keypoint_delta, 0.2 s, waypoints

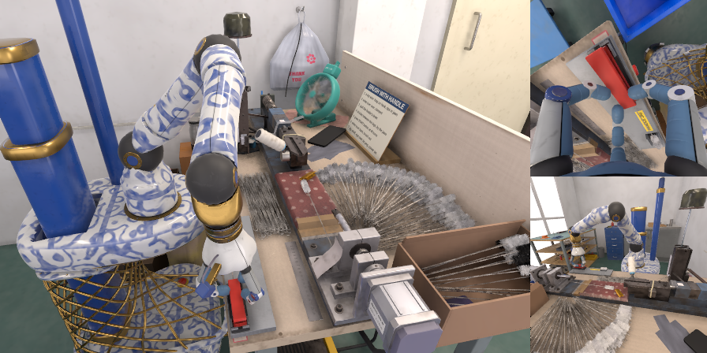R -55 498 413, 10 99 4, -68 4 73, 26, tips 0 -21 132, 20 12 133, -17 9 131. Camera 1294, -1 52 85, 100 1 0

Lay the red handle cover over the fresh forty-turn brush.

R500503500490501511510500489t500503498i492495496m506502498
